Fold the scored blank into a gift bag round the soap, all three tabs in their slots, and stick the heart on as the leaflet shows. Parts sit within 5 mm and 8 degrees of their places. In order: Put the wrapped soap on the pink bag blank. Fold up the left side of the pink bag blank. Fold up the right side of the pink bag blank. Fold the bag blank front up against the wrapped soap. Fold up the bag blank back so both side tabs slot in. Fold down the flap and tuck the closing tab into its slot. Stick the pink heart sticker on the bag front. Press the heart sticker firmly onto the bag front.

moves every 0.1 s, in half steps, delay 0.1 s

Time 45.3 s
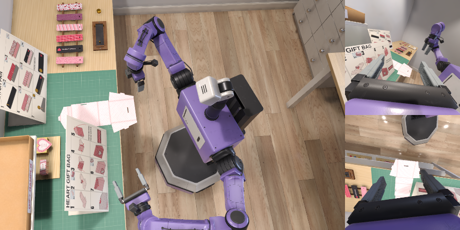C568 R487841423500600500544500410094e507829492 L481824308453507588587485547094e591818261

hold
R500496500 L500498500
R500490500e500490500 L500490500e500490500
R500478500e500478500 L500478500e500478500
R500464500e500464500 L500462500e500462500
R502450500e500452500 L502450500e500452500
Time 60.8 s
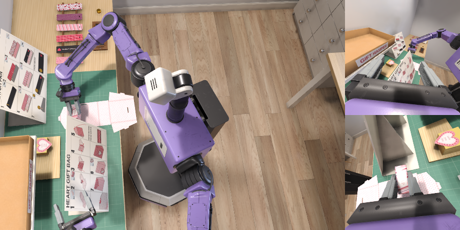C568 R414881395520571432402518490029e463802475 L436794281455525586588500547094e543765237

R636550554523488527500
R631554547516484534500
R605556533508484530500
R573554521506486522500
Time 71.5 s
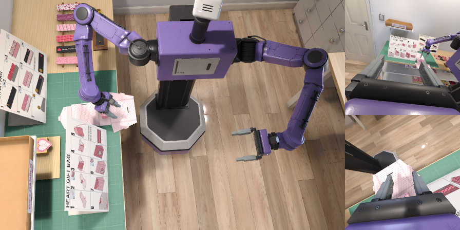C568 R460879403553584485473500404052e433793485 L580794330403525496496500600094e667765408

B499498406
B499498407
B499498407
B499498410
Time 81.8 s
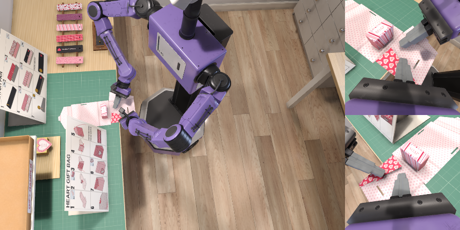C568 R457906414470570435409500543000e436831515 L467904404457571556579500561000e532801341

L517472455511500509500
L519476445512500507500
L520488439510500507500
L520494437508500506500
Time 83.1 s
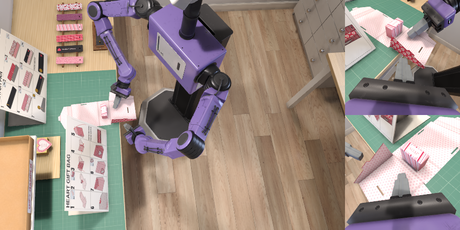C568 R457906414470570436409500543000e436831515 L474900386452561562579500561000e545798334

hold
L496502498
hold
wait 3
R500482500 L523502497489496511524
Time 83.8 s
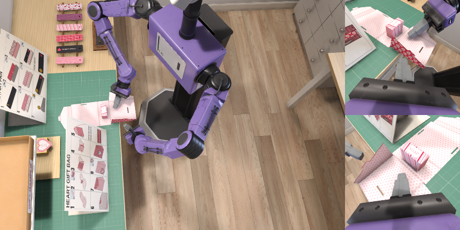C568 R457906414470570436409500543000e436831515 L473900386452561562579500561000e544798334

R501458503500500500500 L545502496478494521500
R507450514492502509500 L564502493470492530500
R517452531483504519500 L569498492465492535500
R523468562474504526500 L564500493465494537500
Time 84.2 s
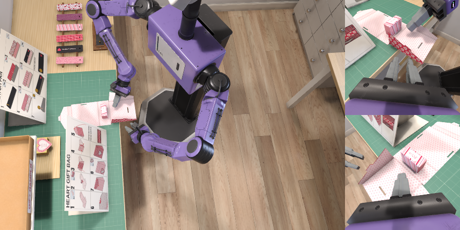C568 R458900416467568434410498543000e436829518 L481901386442562553576518563024e562805329

R524474591467502527500 L556502491463496536500
R522488612465496522500e549480610 L544506488463498536500
R523504623464492517500e548470606 L533508488463500536500
R527530620466488514500 L522512490464504539500
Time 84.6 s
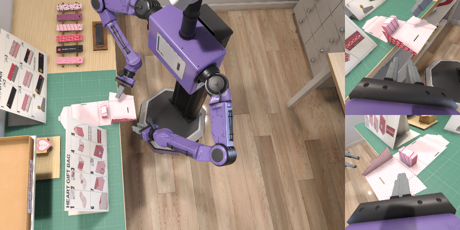C568 R461897428460553425410495544000e440828527 L487901385431559542570540559024e582817330

R532554607465486511500 L514512493466508540500
R528580571462486508500 L506514496469512541500
R521592533461486505500 L502514501474516541500
R513572506470490504500 L501514509477520543500
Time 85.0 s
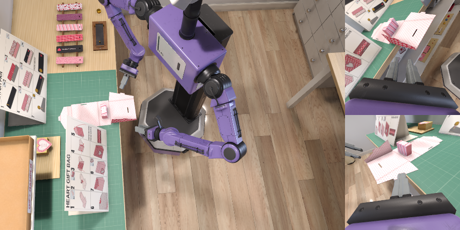C568 R464905443462536415408497540000e446827537 L490902385421551535562564546024e597828337

R508544497 L503512512480522541500
R505516498493498501500 L512510518482524542500
L518506523482524542500
L525504528484524543500
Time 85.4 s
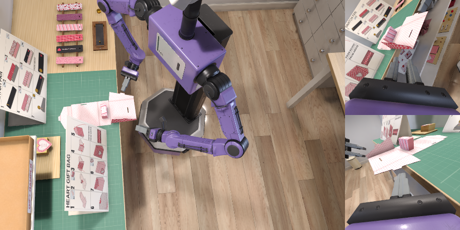C568 R466913443465526410407500536000e447835532 L490904386416537540551580531024e604837345

L530502532484524543500
L530502537486524544500
L526502541486522544500
L514506548483520545500
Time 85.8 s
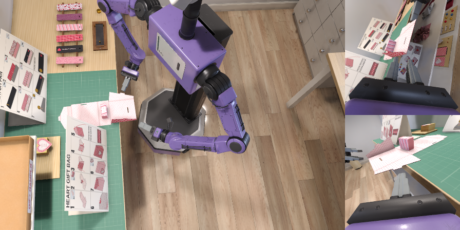C568 R466913443465526410407500536000e447835532 L495905392416520550532593517024e608844353

L499510552481518544500
L479518559478516545500e471562557
L465520557479514543500e458566558
L468518545484510532500
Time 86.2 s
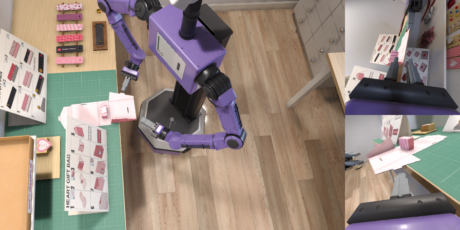C568 R466913443465526410407500537000e447835532 L493907400417505556509599505024e605852361

hold
L491504511
hold
hold
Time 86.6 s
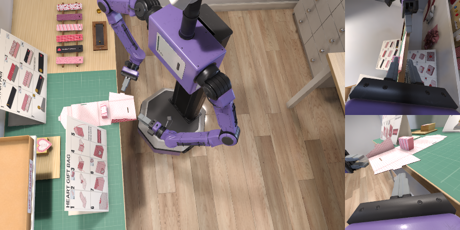C568 R466913443465526410407500537000e447835532 L491908404419501558501600500024e602856365

hold
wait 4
L490500509
L477500518
L464500528
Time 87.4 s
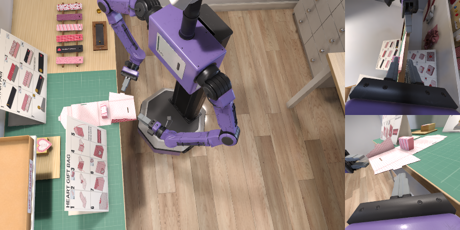C568 R466913443465526410407500537000e447835532 L490908404419501558501600500024e602856364

L461500529
L471500522
hold
hold
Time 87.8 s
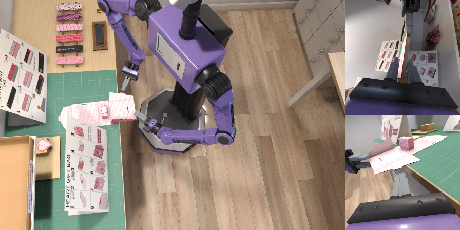C568 R466913443465526410407500537000e447835532 L485908408419501558501600500024e597859366

hold
hold
L498500499500500500476
hold
L500500500
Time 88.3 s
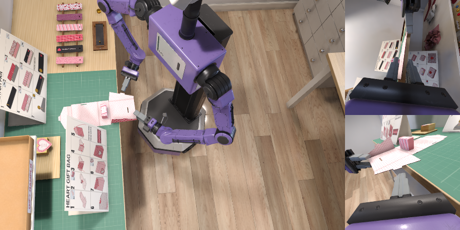C568 R466913443465526410407500537000e447835532 L484908408419501558502600500019e597859366

hold
hold
hold
L500500500
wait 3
R502502475
R503502453e501520478
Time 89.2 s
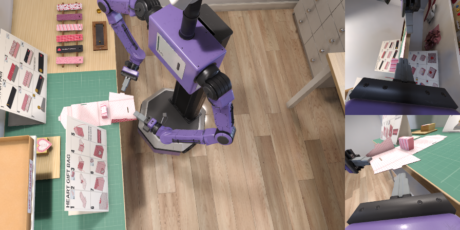C568 R466913443465526410407500537000e447835532 L484908408419501558501600500000e597859366

R505490443503500499500e497514481
R503476453508500497500e495498496
R501460468513498495500
R497450477516498494500
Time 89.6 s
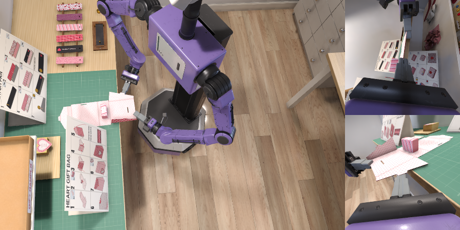C568 R466910435465529411407500536000e446836530 L484908408419501558501600500000e597859366

R499450476521498492500
R501452468526496489500
R505460459531496489500
R508468451533494488500
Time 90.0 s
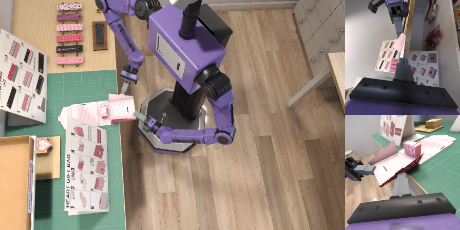C568 R466903431468542415406499535000e444830532 L484908408418500558501600501000e597859366

R505480448534494486500
R501490448534494486500
R494502452537496485500
R492512457539496486500
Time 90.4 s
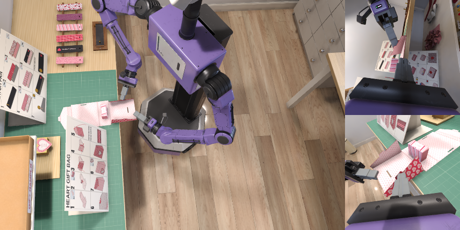C568 R466901423473559423405500532000e439829526 L484908408418501558501600501000e597859366

R490520463532498487500
R491524470523498492500
R493520480
hold
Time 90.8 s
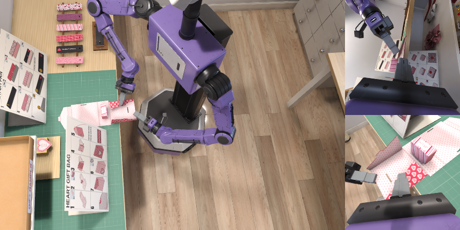C568 R465904418478570432405500531000e436828518 L484908408418501558501600500000e597859366

hold
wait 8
R499500502
R501488513495500502500
R503476529490500502500
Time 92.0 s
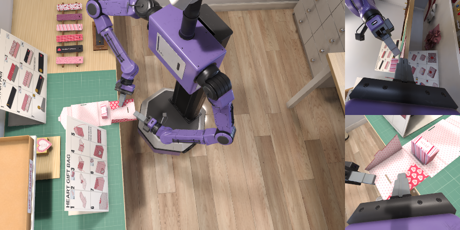C568 R465905417478571433405500531000e436829517 L484908408418501558501600500000e597859366

R504472545488500503500
R503476558488500503500
R501484564488500503500
R499492567489500504500
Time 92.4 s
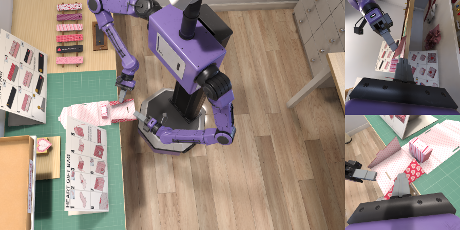C568 R465901423477567429405500531000e437826524 L484908408418501558501600500000e597859366

R499498567490500502500
R498500565492500503500
R498500549
hold
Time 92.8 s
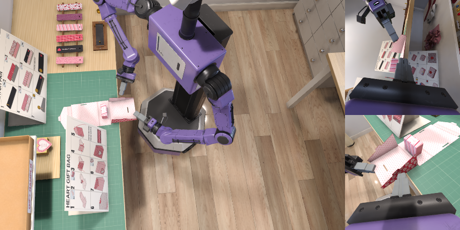C568 R465900433476563426405500531000e441822534 L484908408418501558501600500000e597859366

hold
hold
hold
R488486523 L500498500499500497500
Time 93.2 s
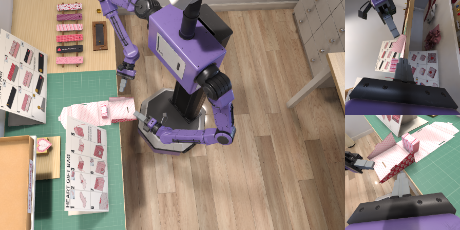C568 R465900436475562425405500531000e443820538 L484908408418501558501600500000e597859366

R474472541501500498500 L500496500501500494500
R454472541505500493500 L500490500501500487500
R442482523509498489500 L498484499503500482500
R430498496513496484500 L498474499505500474500
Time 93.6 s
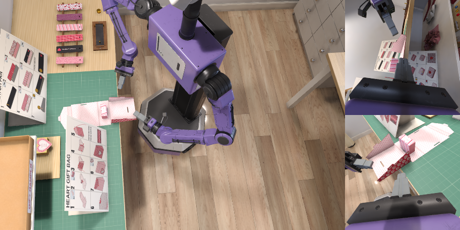C568 R461897441476563426405501531000e446812544 L484907408418504558505600501000e598858364

R423506478514494482500 L494468498504500469500
R420508464513492484500 L492460499507500464500
R420506457511490485500 L490456498506500461500
R424504454507486490500 L487454499507500457500
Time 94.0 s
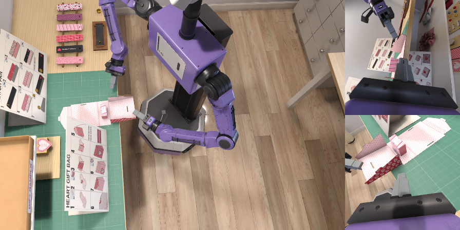C568 R450898438484570430404507528000e444810542 L483902408420515558520598503000e597851355

R423502452506484492500e468496462 L486454498507502457500
R424500450502480496500e464492452 L482456497507502457500
R424500450501478498500 L480456496507502457500
R425500451497474501500 L478458495507500457500
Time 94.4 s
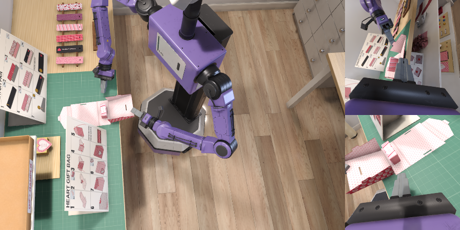C568 R439898432492572432403510521000e440809538 L481896408424528559539592507000e591843344

R424504454497472503500 L476460494507500457500
R417506460496470505500 L473462493507500457500
R409508470495470507500 L471464492507502457500
R402508480497468507500 L469466491508502456500
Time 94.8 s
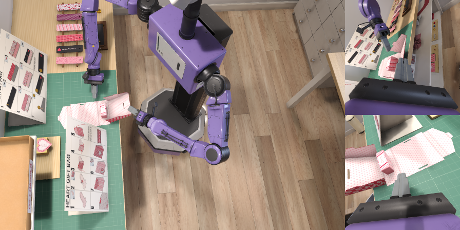C568 R428900424504571429401510504000e429797517 L477888408432543560560579511000e572822331

R403512489498466506500 L467468490506502455500
R408516496500464500500 L465470491506500455500
R414522502500464496500 L460472492506500455500
R419524507502464490500 L457474493506500455500
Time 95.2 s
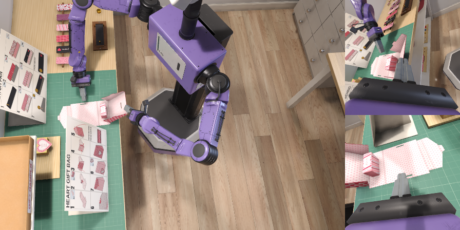C568 R413901422514570430401507487000e426791495 L473883407444554562576564513001e555802330

R426524510504466486500 L456476492508500456500
R446518509505474489500 L454478491508500456500
L453480493508500456500
R486506503502494496500 L451484492506500455500
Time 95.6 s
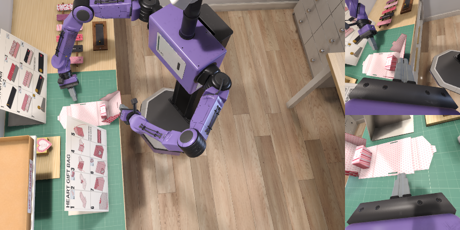C568 R402905423530569434405513470000e426799486 L466879405457563565588544516001e540786337

L450486494506500457500e421450568
L450490494506500457500
L450492494506500455500
L450496494506500455500
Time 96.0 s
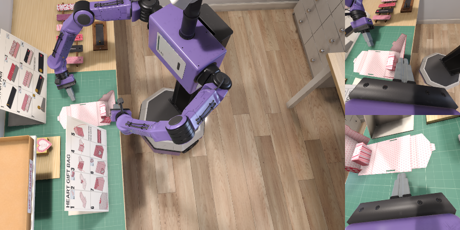C568 R401905423532569435406514469000e426800485 L460876404470568567595526517000e532780344

L452500495506500455500
L456502496507500459500
L462504497505500463500
L468506499504502469500
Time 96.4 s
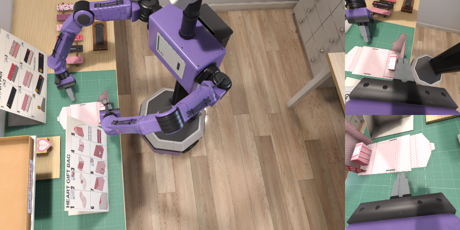C568 R401905423532569435406514469000e426800485 L452875402485570570598504517000e522780354

L474508500505502474500
L481508503502502479500
L488508503503502484500
hold
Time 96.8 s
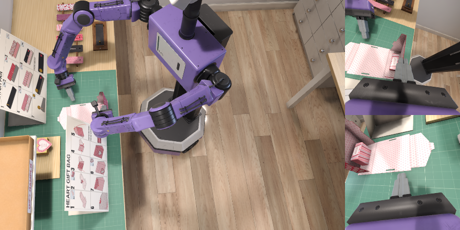C568 R401905423532569435406514469000e426800485 L447875401495570571598489517000e516785359

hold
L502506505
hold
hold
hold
